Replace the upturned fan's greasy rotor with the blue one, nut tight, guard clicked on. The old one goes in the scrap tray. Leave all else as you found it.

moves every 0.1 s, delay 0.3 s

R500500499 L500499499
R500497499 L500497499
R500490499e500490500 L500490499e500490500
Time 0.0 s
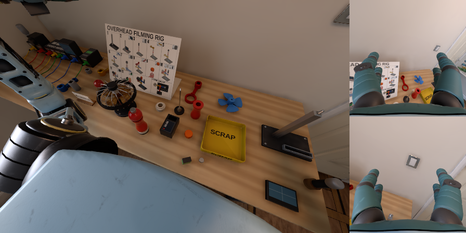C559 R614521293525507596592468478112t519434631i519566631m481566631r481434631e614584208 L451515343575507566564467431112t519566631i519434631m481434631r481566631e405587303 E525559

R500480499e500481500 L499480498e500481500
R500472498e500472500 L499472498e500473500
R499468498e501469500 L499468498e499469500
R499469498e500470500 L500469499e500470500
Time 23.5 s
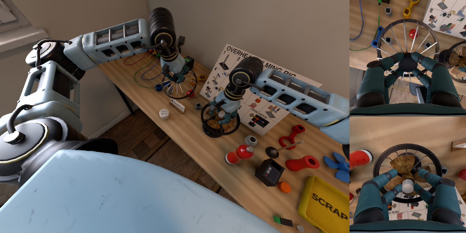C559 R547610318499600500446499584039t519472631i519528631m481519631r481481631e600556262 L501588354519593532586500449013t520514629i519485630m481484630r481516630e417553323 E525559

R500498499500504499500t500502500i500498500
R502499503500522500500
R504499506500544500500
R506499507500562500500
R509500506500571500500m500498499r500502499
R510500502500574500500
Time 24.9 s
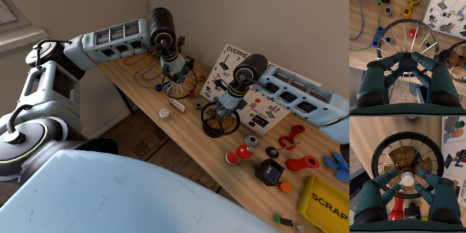C559 R551610320500600500590500544036t519474631i519526631m481524631r481476631e601557261 L501588354519593532586500449013t520514629i519485630m481484630r481516630e417553323 E525559

R500499498500575500500
R500499499500575500500
R500499499500575500500
R500500499500575500500
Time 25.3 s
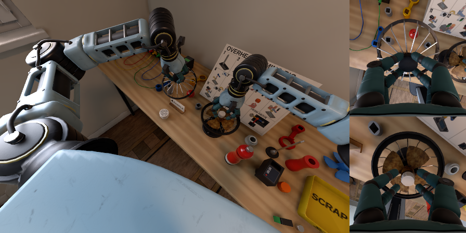C559 R551610320500600500594500465036t519474631i519526631m481525631r481474631e600558261 L501588354519593532586500449013t520514629i519485630m481484630r481516630e417553323 E525559

R500500499501575500500
R500499499501575500500
R500499498500575500500
R500499498500575500500
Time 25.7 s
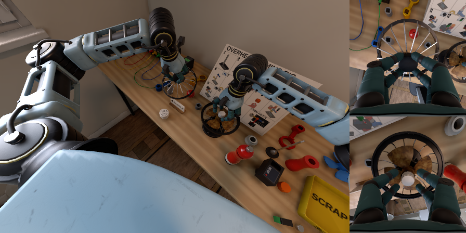C559 R551610320500600500538500408036t519474631i519526631m481525631r481474631e600560261 L501588354519593532586500449013t520514629i519485630m481484630r481516630e417553323 E525559

R500500498500575500500
R500500499500575500500
R500500499500575500500
R501499499500575500500
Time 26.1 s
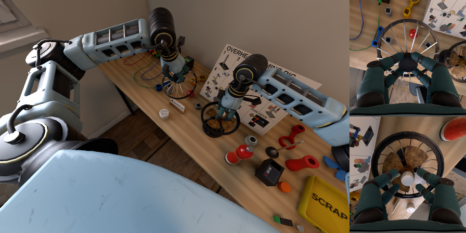C559 R551610320500600500458500409036t519474631i519526631m481525631r481474631e600561261 L501588354519593532586500449013t520514629i519485630m481484630r481516630e417553323 E525559

R501499499500575500500
R500499499501575500500
R500500499501571500500
R500500498501552500500
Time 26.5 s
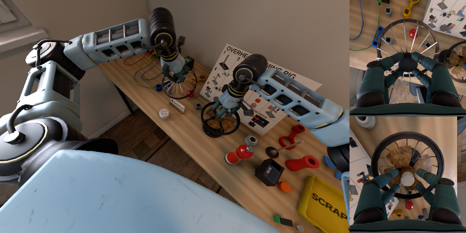C559 R551610320500600500405500468036t519474631i519526631m481525631r481474631e600563261 L501588354519593532586500449013t520514629i519485630m481484630r481516630e417553323 E525559

R500499498500530501500
hold
hold
R501500499500501500500
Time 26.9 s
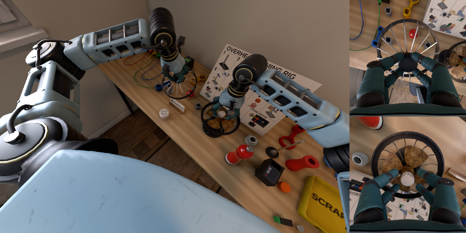C559 R551610320500600500407500537036t519474631i519526631m481525631r481474631e599565261 L501588354519593532586500449013t520514629i519485630m481484630r481516630e417553323 E525559

hold
Rt500505500i500495500m500496501r500506500
hold
Rt500505500i500495500m500496500r500506500
Rt500505500i500495500m500494500r500506500
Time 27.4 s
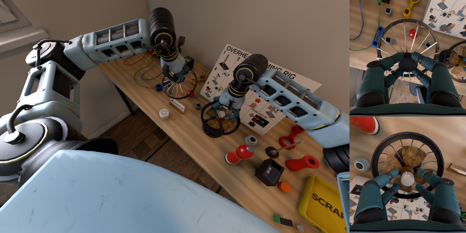C559 R551610320500600500410500543036t519474631i519526631m481525631r481474631e599565261 L501588354519593532586500449013t520514629i519485630m481484630r481516630e417553323 E525559

Rt500505500i500495500m500494500r500506500
Rt500505500i500495500m500495500r500506500
Rt500505500i500495500m500494500r500506500
Rt500505500i500495500m500494500r500506500
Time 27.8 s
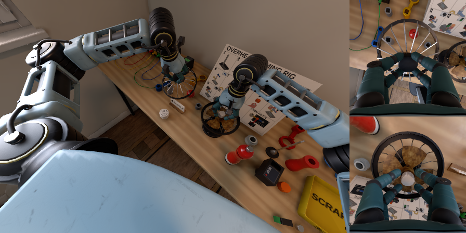C559 R552610320500600500410500543024t519480631i519520631m481521631r481481631e599565261 L501588354519593532586500449013t520514629i519485630m481484630r481516630e417553323 E525559

R500500499500499500500t500505500i500495500m500494500r500506500
Rt500505500i500495500m500494500r500506500
R500500499500497500500i500495500m500494500r500506500
R500500499500483500500t500500499i500495500m500494499r500501499
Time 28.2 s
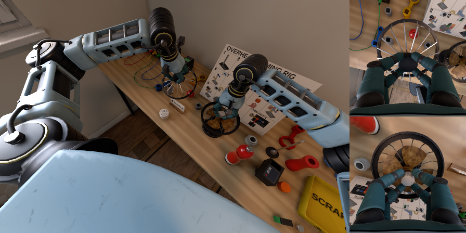C559 R552610320500600500410500543012t519486631i519515631m481514631r481487632e599565261 L501588354519593532586500449013t520514629i519485630m481484630r481516630e417553323 E525559

R500500499500466500500t500502499i500499500m500498499r500503499
R500499499500446500500t500505498i500494497m500494497r500508496
R501499498500432500500t500509497i500489495m500489495r500514494
R501499498500424500500t500510496i500486493m500486493r500517492
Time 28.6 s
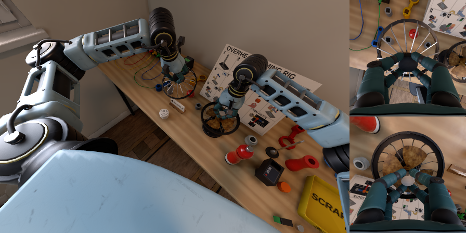C559 R551610321500600500408500538004t519490631i519510631m481509632r481492632e599565261 L501588354519593532586500449013t520514629i519485630m481484630r481516630e417553323 E525559

R500499499500420500500
R500498499500419500500t499507497
R500498498500418500500m500487494
R500498498501418500500
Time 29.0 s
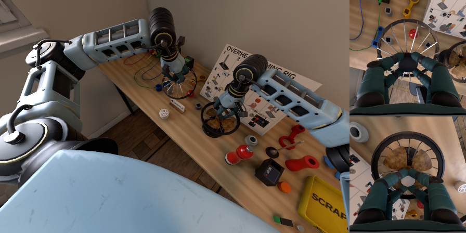C559 R552610320500600500403500475000t519494630i519508630m481506630r481494631e600564261 L501588354519593532586500449013t520514629i519485630m481484630r481516630e417553323 E525559

R500498498501417500500
R500498498500417500500
R500498499500417500500
R500498499500418500500
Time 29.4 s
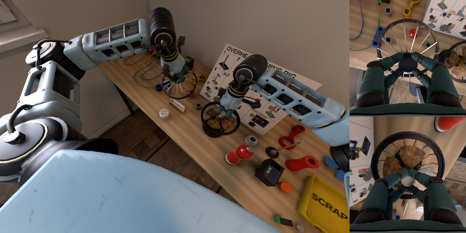C559 R552610320500600500449500414000t519495629i519508630m481506630r481494631e600562261 L501588354519593532586500449013t520514629i519485630m481484630r481516630e417553323 E525559

R501498499500418500500
R501498499501418500500
R501498499501418500500
R501498499500418500500
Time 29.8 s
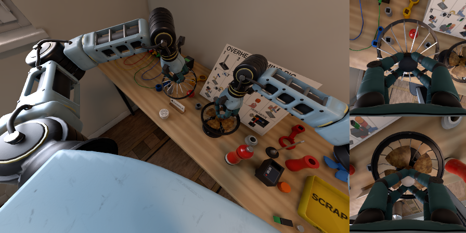C559 R551610320500600500546500411000t519495629i519508630m481506630r481494631e600560261 L501588354519593532586500449013t520514629i519485630m481484630r481516630e417553323 E525559

R501498499500418500500
R501498499500418500500
R501498499501418500500
R501498499501418500500
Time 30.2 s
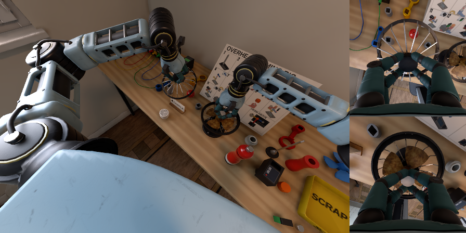C559 R552610320500600500598500480000t519495630i519508630m481506630r481494631e601559261 L501588354519593532586500449013t520514629i519485630m481484630r481516630e417553323 E525559

R500497499500417500500
R500497499500417500500
R500497499500418500500
R500497499500418500500
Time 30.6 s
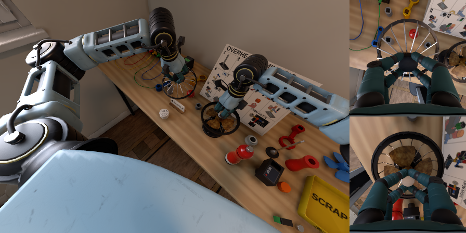C559 R552610320500600500584500555000t519495630i519507630m481506630r481494631e601557261 L501588354519593532586500449013t520514629i519485630m481484630r481516630e417553323 E525559

R500497499500422500500
R500498499500442500500
hold
hold
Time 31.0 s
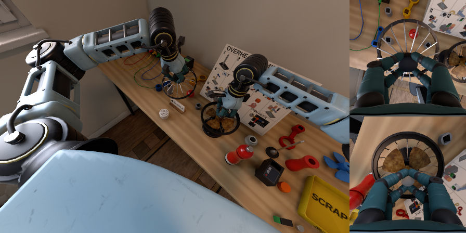C559 R551610320500600500498500600000t519495630i519507630m481506630r481494631e601556261 L501588354519593532586500449013t520514629i519485630m481484630r481516630e417553323 E525559

hold
hold
hold
hold
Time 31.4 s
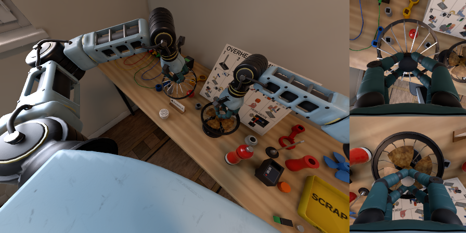C559 R551610320500600500451500587000t519495630i519507630m481506630r481494631e601556261 L501588354519593532586500449013t520514629i519485630m481484630r481516630e417553323 E525559

R500499499501503500500t500502498i500493496m500493496r500509495
R500499499501520500500t500495500i500502499m500503499r500499498
R500500499500541500500t500490502i500508501m500510501r500491500
R500499499500561500500t499490502i500509501r500490500
R500500498500573500500t499491502i500508502m500508501r500490501
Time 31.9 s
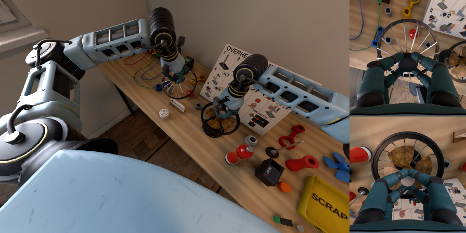C559 R551610320500600500452500588000t519494629i519508630m481506630r481493631e601556261 L501588354519593532586500449013t520514629i519485630m481484630r481516630e417553323 E525559

R500500498500579500500t500497500i500504500m500504500r500495500
R500500498500581500500i500501500r500499500
R500499499501582500500
R500499499501582500500t500501500
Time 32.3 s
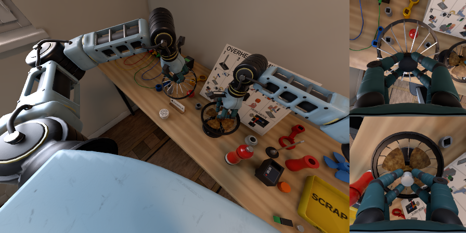C559 R552610321500600500502500600015t518484631i519515631m481515631r481485631e601556262 L501588354519593532586500449013t520514629i519485630m481484630r481516630e417553323 E525559

R500499499501582500500
R501500498500582500500
R501500498500582500500
R500500498500582500500
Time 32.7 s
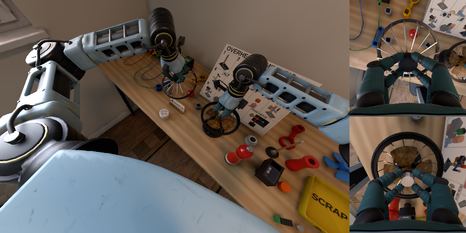C559 R551610320500600500585500552017t519484631i519517631m481516631r481483631e600558261 L501588354519593532586500449013t520514629i519485630m481484630r481516630e417553323 E525559

R500499499501582500500
R500499499501582500500
R500499499501582500500e500501500
R500500499500582500500
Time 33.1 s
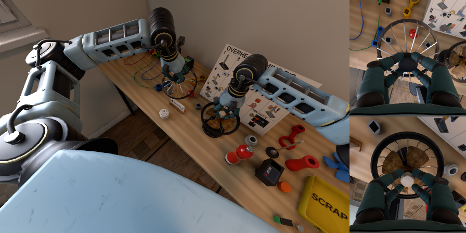C559 R552610320500600500594500466016t519484631i519517631m481516631r481483631e600559261 L501588354519593532586500449013t520514629i519485630m481484630r481516630e417553323 E525559

R500500499500582500500
R500499499500582500500
R500499498500582500500
R500499498500582500500
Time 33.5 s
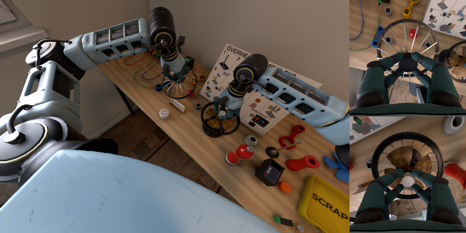C559 R552610320500600500533500405016t519484631i519517631m481516631r481484631e600559261 L501588354519593532586500449013t520514629i519485630m481484630r481516630e417553323 E525559

R500500498500582500500
R500500499501583500500
R500500499501583500500
R500499499501582500500
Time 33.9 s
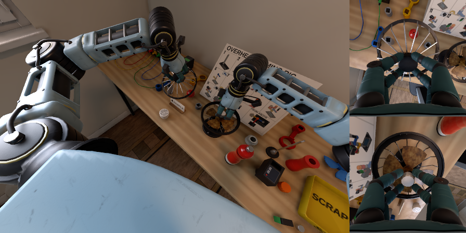C559 R552610320500600500447500415016t519484631i519517631m481516631r481484631e600561261 L501588354519593532586500449013t520514629i519485630m481484630r481516630e417553323 E525559

R500499499500582501500
R500499499500578501500
R500500499500557501500
R501500498500533500500
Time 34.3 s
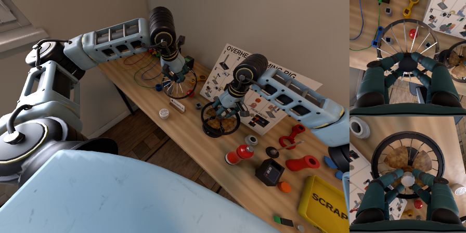C559 R552610320500600500401500489016t519484631i519517631m481516631r481484631e600563261 L501588354519593532586500449013t520514629i519485630m481484630r481516630e417553323 E525559

hold
hold
hold
hold
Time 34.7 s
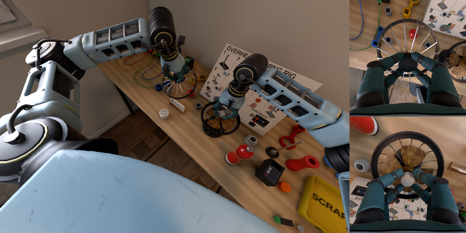C559 R552610320500600500412500547016t519484631i519517631m481516631r481484631e599564261 L501588354519593532586500449013t520514629i519485630m481484630r481516630e417553323 E525559

Rt500505500i500495500m500495500r500504500
hold
Rt500505500i500495500r500505500
R500499499500497500500t500505500i500495500m500495500r500505500
R500499499500480500500t500505500i500495500m500495500r500505500
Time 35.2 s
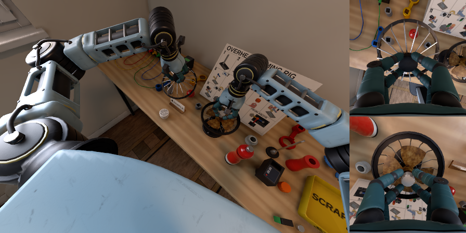C559 R552610320500600500413500549014t519485631i519516631m481516631r481484631e599565261 L501588354519593532586500449013t520514629i519485630m481484630r481516630e417553323 E525559

R500499499500459500500t500505500i500495500m500495500r500505500
R500499499500440500500t500505500i500495500m500495500r500505500
R500499499500428500500i500495500m500495500r500505500
R500499499500422500500t499504498i500494497m500495498r500505498
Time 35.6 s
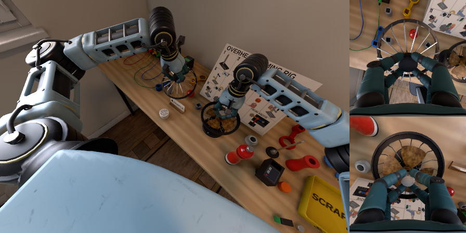C559 R552610320500600500410500544002t519491631i519510631m481510631r481490631e599564261 L501588354519593532586500449013t520514629i519485630m481484630r481516630e417553323 E525559

R500500499500419500500t499507496i500489494m500490495r500510495
R500500499500418500500t499510494i500485491m500486492r500514492
R500499499500418500500
R500498499500418500500t500509496i500484493m500486493r500514493
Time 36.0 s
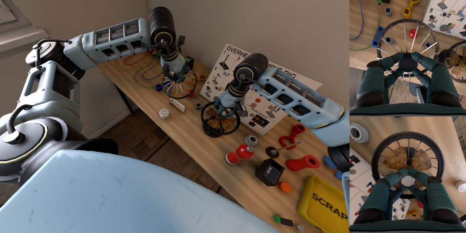C559 R552610320500600500401500486000t519494632i519509632m481507632r481492632e600563261 L501588354519593532586500449013t520514629i519485630m481484630r481516630e417553323 E525559

R500498499500418500500i500486494
R500498499501417500500
R500498499501417500500
R500498499500418500500
